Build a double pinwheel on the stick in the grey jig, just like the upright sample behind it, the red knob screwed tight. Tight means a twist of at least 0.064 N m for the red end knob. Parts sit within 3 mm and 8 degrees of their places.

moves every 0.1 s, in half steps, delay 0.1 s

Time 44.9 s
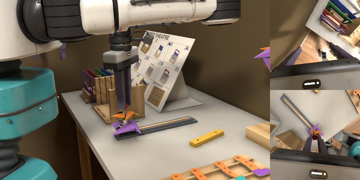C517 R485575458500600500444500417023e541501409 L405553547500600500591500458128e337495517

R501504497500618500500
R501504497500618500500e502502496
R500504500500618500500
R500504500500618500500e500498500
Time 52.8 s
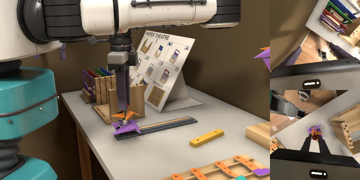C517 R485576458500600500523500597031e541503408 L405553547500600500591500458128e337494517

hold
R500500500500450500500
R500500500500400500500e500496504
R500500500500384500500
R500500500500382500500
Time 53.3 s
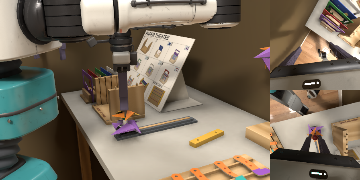C517 R485576458500600500485500599031e541503409 L405553547500600500591500458128e337494517

R500500500500382500500e501496502
R500500500500384500500
R500500500500384500500
R500500500501382502500e501496497
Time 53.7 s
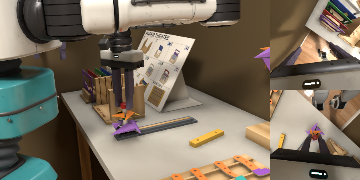C517 R485576458500600499414500551031e541502409 L405553547500600500591500458128e337494517

R500500500501382502500 Le500506500
R500500500502382499500e500496500
R500500500500382500500
R500500500500384500500
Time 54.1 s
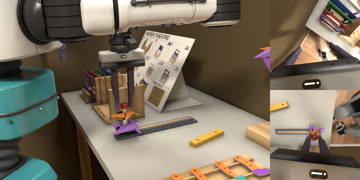C517 R485576458500600500411500453031e541501409 L405553547500600500591500458128e337495517

R500502500500384500500e500498500
R500500500500382500500
R500498500500382500500
R500500500500382500500e498494501
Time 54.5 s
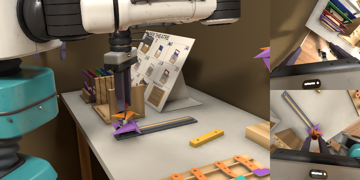C517 R485576458500600500470500405031e541501409 L405553547500600500591500458128e337494517

R500500500500382500500
R500500500500384500500
R500500500500384500500
R500500500500382500500e500494500
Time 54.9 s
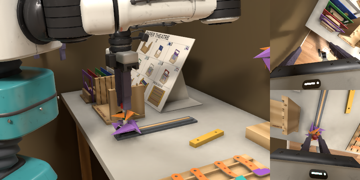C517 R485576458500600500556500417031e541501409 L405553547500600500591500458128e337495517

R500500500500382500500
R500500500500382500500
R500500500500384500500
R500500500499392498489e500492504
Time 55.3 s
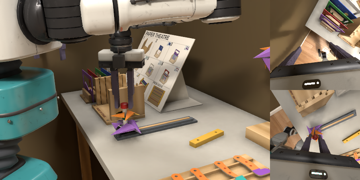C517 R485576458499600500600501492031e541500409 L405553547500600500591500458128e337495517

R500500500499432498500
R501500502500476500500
hold
hold
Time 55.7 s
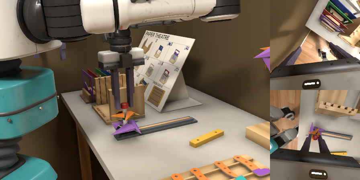C517 R485576458500600500590500543023e541499409 L405553547500600500591500458128e337495517

hold
R500500500500500500496
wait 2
R500500500502550499500
R500500500500600500500
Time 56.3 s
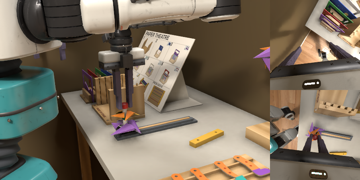C517 R485576458500600500592500539022e541499409 L405553547500600500591500458128e337495517

R500500500500616500500
R500500500500618500500e500498500
R500500500500618500500
R500500500500618500500
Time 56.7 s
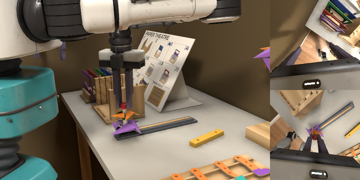C517 R485576458500600500588500453022e541500409 L405553547500600500591500458128e337494517

R500500500500616500500
R500500500500616500500e498500501
R500500500500618500500
R500500500500618500500
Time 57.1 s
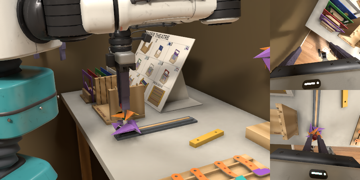C517 R485576458500600500519500402022e541501409 L405553547500600500591500458128e337495517

R500500500500618500500e500498500
R500500500500618500500
R500500500500616500500
R500500500500616500500
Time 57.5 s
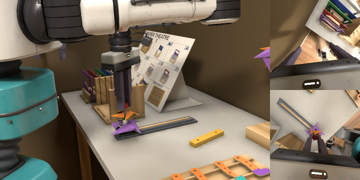C517 R485576458500600500427500432022e541501409 L405553547500600500591500458128e337495517

R500500500500618500500e500500500
R499500498500618500500
R499500498501618502500
R500500500500618500500e502502496
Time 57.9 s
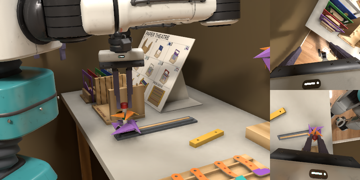C517 R485576458500600500401500515022e541502409 L405553547500600500591500458128e337495517

R500500500500618500500
R498500501500618500500
R500500500500616500500e501500502
R501500502500616500500
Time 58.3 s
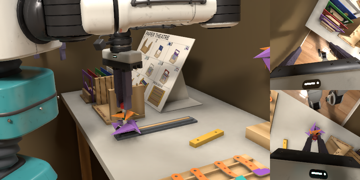C517 R485576458500600500441500580022e541503409 L405553547500600500591500458128e337495517

R500500500500618500500
R500500500500610500510e501498502
R500500500500568500508
hold
